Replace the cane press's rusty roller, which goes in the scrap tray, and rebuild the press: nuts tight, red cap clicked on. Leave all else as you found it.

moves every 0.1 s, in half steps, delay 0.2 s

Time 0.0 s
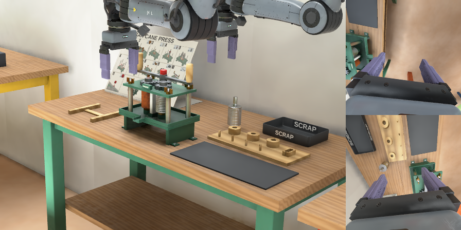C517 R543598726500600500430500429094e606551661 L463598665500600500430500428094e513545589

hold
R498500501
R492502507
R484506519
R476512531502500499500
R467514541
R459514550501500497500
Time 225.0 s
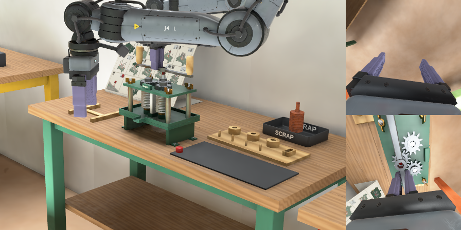C517 R488611749500600499431500428014e555542693 L451598575500600500492500400094e538545549

R502522499
R500510500
hold
hold
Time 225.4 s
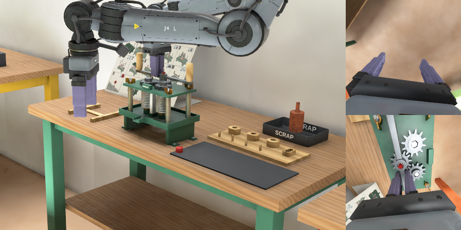C517 R489618749500600499431500428014e555541695 L451598575500600500492500400094e538545549

R500502500500500500516
hold
hold
hold
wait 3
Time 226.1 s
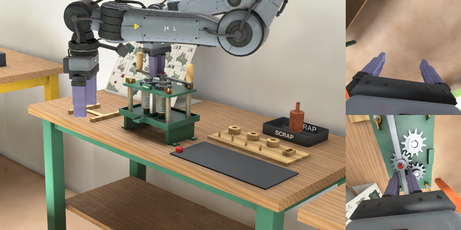C517 R489618750500600499431500428030e555541695 L451598575500600500492500400094e538545549

hold
R500500500
hold
hold
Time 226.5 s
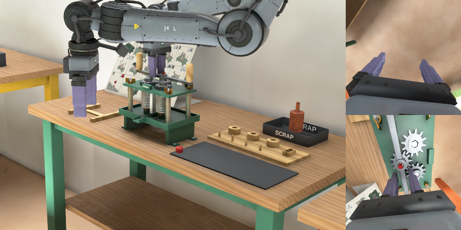C517 R488618750500600499431500428030e555541695 L451598575500600500492500400094e538545549

R500484500
R500470496500500500510
R507464474
R518466446
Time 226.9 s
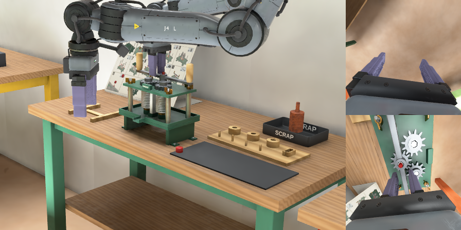C517 R488615750500600499431500428030e555541695 L451598575500600500492500400094e538545549

R529486414
R538506393
R541520385
R541528385
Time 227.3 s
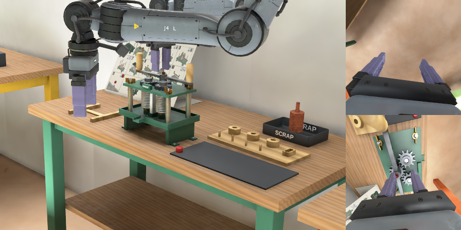C517 R493610735500600499431500428040e561548683 L451598576500600500492500400094e538545549

R538538389500500500500
R535550396
R528574418
R521596438e541498523
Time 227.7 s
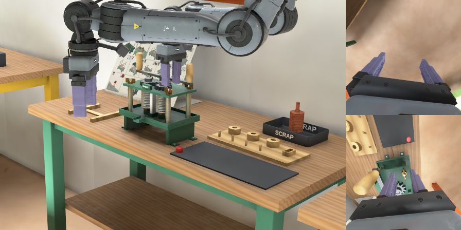C517 R502617711500600500431500428040e576553666 L451598575500600500492500400094e538545549

R517608450500502500500e525498536
R515610456
R514604458
R511592468
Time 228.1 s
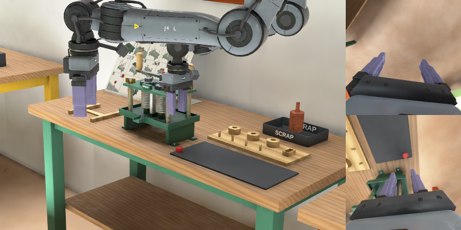C517 R507639697501600500430501428040e586553669 L451598576500600500492500400094e538545549

R506566483
R502540495
R500520500
hold
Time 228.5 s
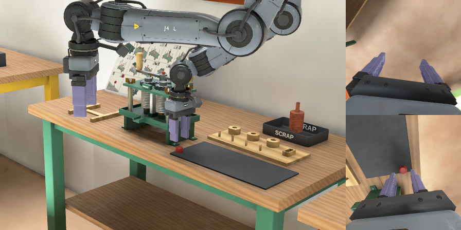C517 R509657691500600500430500428040e583553672 L451598575500600500492500400094e538545549

hold
hold
R502518499500496500500
R502534499500492500500
R500536500
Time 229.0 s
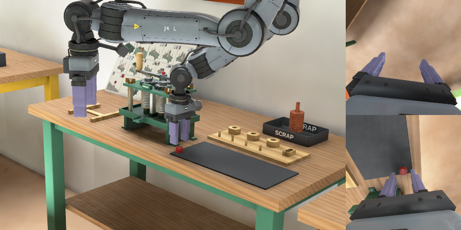C517 R509658691500600500430500428040e581553673 L451598575500600500492500400094e538545549

R500530500501500502473
R500516500
R500504500500500500500
R501500502
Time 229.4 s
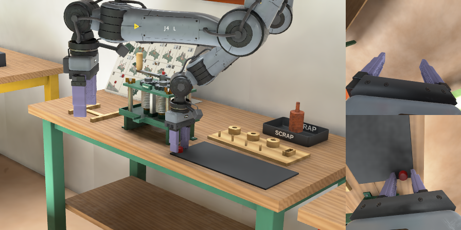C517 R509666691500600500433500426040e576552674 L451598575500600500492500400094e538545549

hold
hold
R500500500
hold
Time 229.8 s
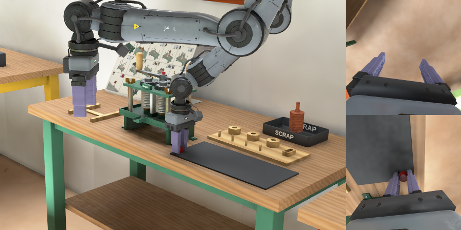C517 R509666691500600500433500426023e576552674 L451598575500600500492500400094e538545549

hold
R499476503
R498446505
R496416517
R492392529
R489378539
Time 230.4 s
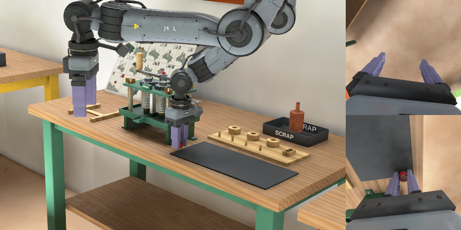C517 R509661691500600500433500426023e580553674 L451598575500600500492500400094e538545549

R488376541
R488378541
R488384546
R481410574
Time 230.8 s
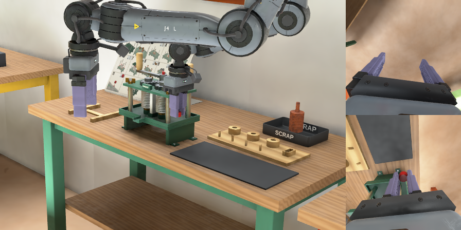C517 R507638698499600500433500426023e587553669 L451598575500600500492500400094e538545549

R471440603
R467456618
R467462618
R471466612
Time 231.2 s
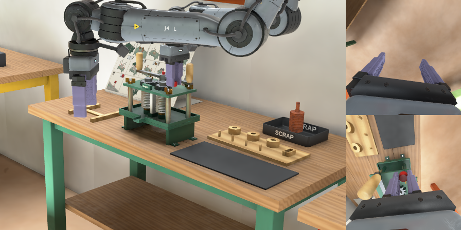C517 R503615715500600500433499426023e576553666 L451598575500600500492500400094e538546549

R473474601
R483496567
R491516531
R498518507
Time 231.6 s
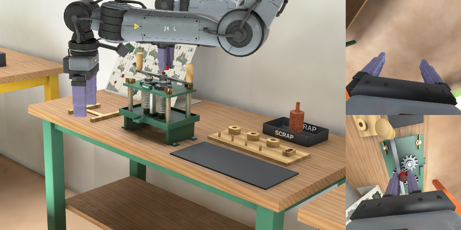C517 R496608740500600499433500426023e562548682 L451598576500600500492500400094e538546549

hold
R500500500
hold
hold
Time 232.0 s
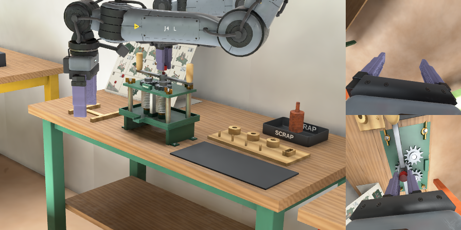C517 R495610744500600500433500426023e561547686 L451598575500600500492500400094e538545549

hold
R500502500
R500506500
R500514500
R500520500
R500520500
R500518500
